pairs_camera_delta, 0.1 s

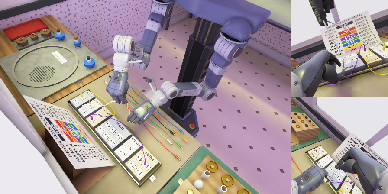R -88 23 809, 13 69 71, -40 69 -60, 0, tips 7 47 124, 19 42 122, 6 46 63, -10 43 56, -22 42 51. L -70 106 950, -53 55 65, 57 -34 75, 10, tips 15 -29 124, 15 -65 125, 6 -44 74, -10 -40 66, -21 -39 59. Base. Camera 920, 7 -62 -78

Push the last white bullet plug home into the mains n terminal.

R: position x=+0 y=+0 z=+0 thumb thumb_x=+9 thumb_y=+14 thumb_z=-4 index index_x=+0 index_y=-4 index_z=-2 middle middle_x=+0 middle_y=-1 middle_z=+0 ring ring_x=+0 ring_y=+0 ring_z=+0 little little_x=+0 little_y=+0 little_z=+0 | L: position x=-6 y=-2 z=+3 grip=-6 thumb thumb_x=+1 thumb_y=-7 thumb_z=-1 index index_x=+1 index_y=+5 index_z=-1 middle middle_x=+0 middle_y=+0 middle_z=-2 ring ring_x=+0 ring_y=-1 ring_z=-2 little little_x=+0 little_y=+0 little_z=-2 | base forward=+0 left=+0 turn_left=+0.0
